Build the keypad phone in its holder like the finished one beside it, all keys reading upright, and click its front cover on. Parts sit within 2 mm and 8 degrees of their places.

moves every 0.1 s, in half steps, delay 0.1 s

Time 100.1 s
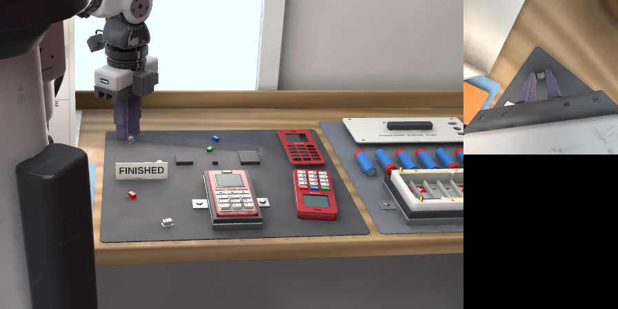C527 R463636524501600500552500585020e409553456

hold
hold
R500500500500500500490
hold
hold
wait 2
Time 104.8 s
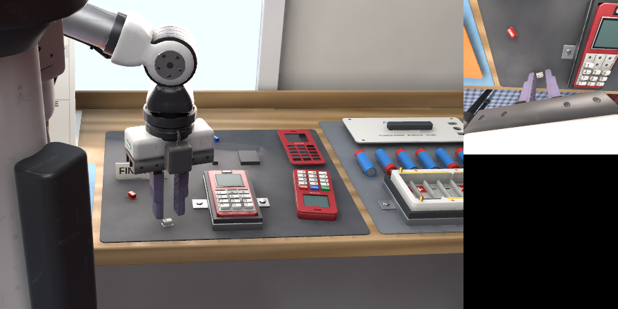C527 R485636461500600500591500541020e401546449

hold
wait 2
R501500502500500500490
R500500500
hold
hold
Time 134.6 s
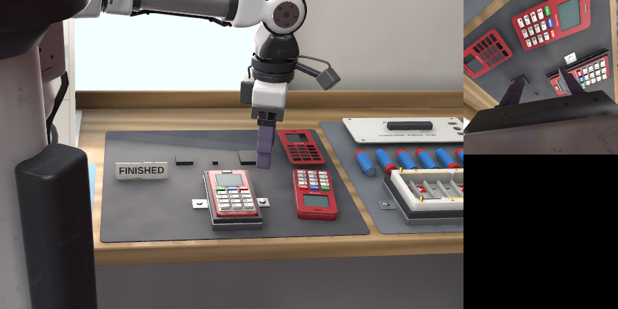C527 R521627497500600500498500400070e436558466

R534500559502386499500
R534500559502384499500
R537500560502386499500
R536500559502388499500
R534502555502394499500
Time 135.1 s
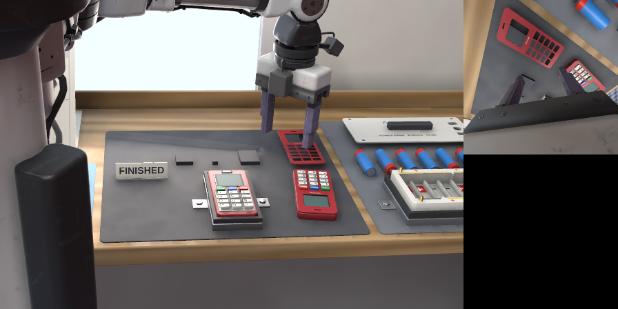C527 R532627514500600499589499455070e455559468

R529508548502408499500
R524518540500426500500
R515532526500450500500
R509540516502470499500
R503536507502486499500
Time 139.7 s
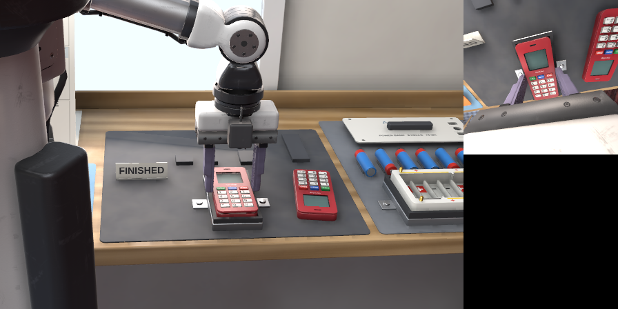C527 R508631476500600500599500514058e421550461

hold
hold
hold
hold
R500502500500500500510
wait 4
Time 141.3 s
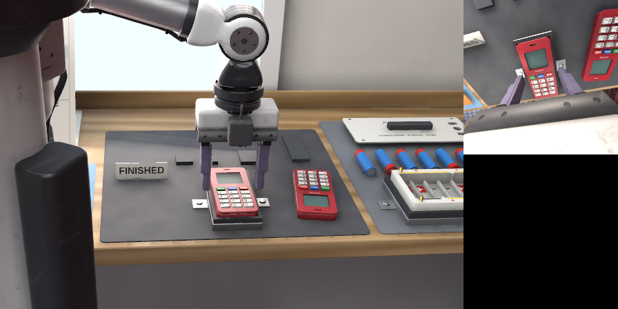C527 R508630476500600500599500514068e421549461

hold
hold
R499500507500500500468
R499500513
R498500516
R497500514
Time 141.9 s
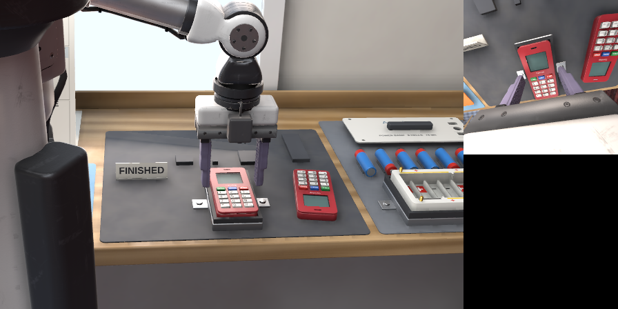C527 R508630478501600500599500514068e421550461

hold
R499502503
R500504500
R500506500
R500506500
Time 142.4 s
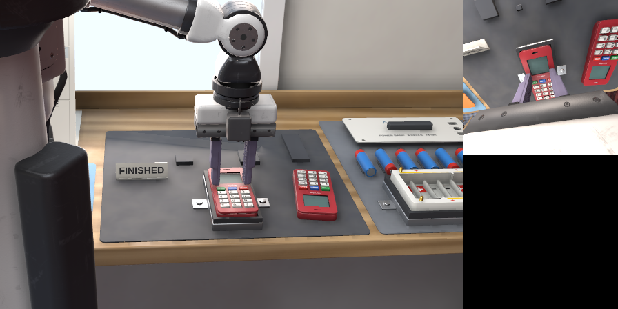C527 R507630479501600500599500514036e421550461

R500506500
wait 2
R500506500
R500512500
R500518500
R500524500
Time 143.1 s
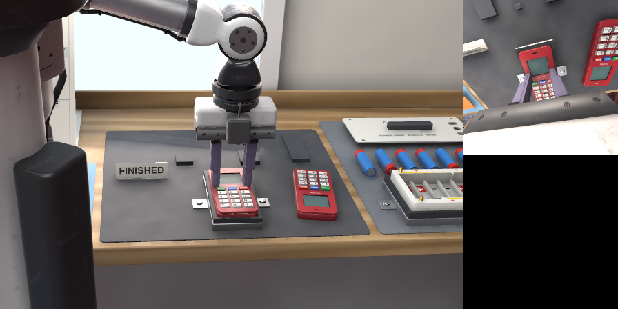C527 R507631479501600500599499514036e421551461

R500526500
R500532500
hold
R500530500
R500522500
R500514500
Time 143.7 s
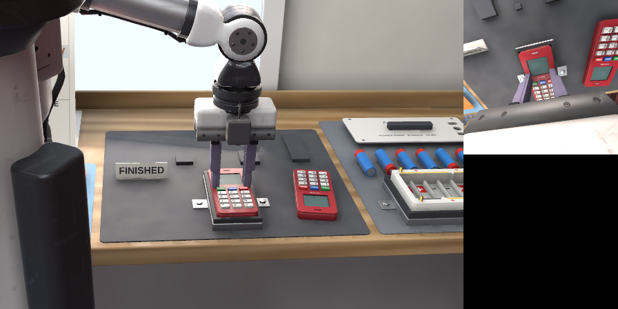C527 R507631479500600500599500514036e422551461

R500508500
R500502500
hold
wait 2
R500492500500500500540
R502480499500500500540
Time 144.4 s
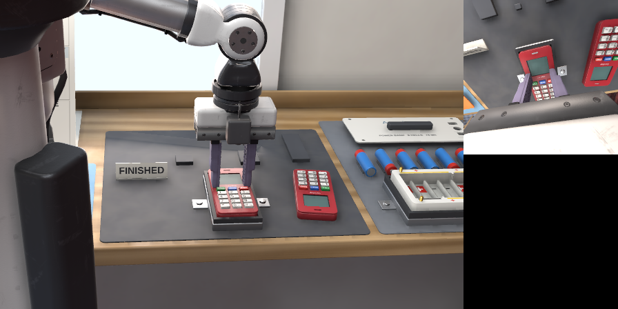C527 R507631479500600500599500514036e421550461

R501460497500500500540
R502444490500500500540
R503428481500500500540
R505418472500500500535
R506416463e492482491
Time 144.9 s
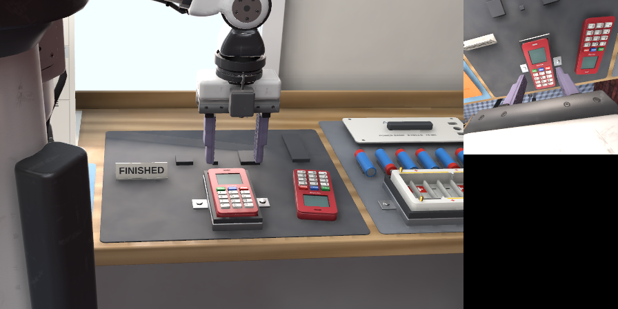C527 R508615476500600500599500514074e420542458

R508424457e489498496
R508442462e497496497
R506458469
R503476481
hold
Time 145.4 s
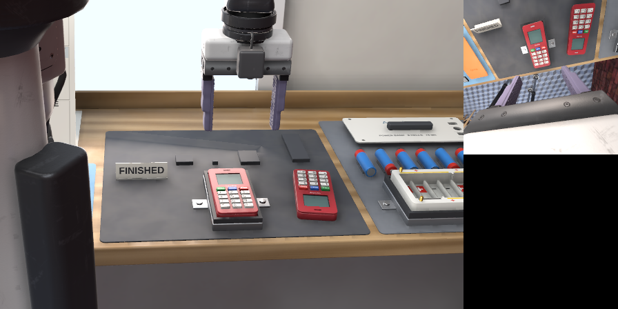C527 R509602467500600500599500514080e419540457

hold
hold
hold
hold
hold
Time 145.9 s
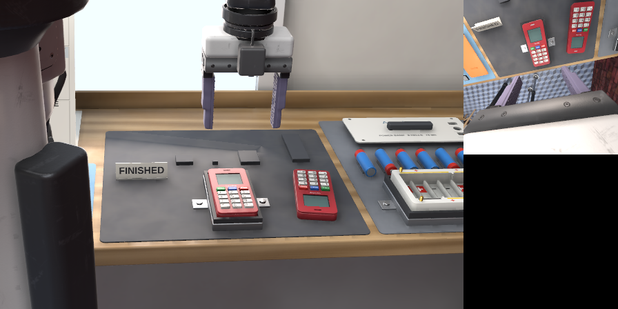C527 R509601467500600500599500514080e419539457

hold
hold
hold
hold
hold
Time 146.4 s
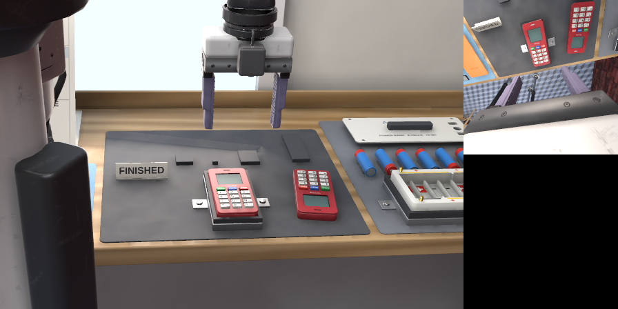C527 R509601467500600500599500514080e419539457

done
